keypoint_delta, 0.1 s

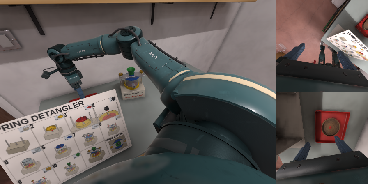R -317 371 419, -1 100 0, -68 -1 73, 82. L -482 163 9, 0 100 0, 63 0 78, 110. Base. Head -51 41. Camera 553, 0 66 75, 100 0 0

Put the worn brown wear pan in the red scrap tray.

R499499500520500480483501520 L500500500 B500500500 E501500
